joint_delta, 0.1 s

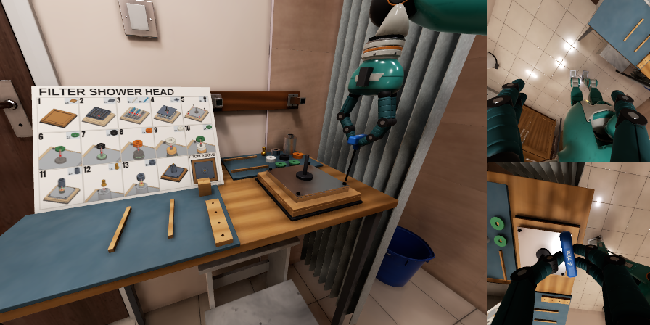R joints -38 71 59 124 90 -101 -149, 201 -524 159, 2 1 -100, -93 36 -1, 10, tips 0 -13 145, 12 13 146, -12 15 146. L joints 123 76 -67 115 -54 104 -17, 342 184 389, 0 0 -100, 0 -100 0, 126, tips 0 75 145, 12 -74 147, -12 -74 147. Torso joints 465. Base. Head -52 22. Camera 165 -73 251, 58 -73 -37, -78 -62 0

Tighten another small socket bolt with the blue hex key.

R500498498504496503488490t500519491i500488495m500481492 B500500500
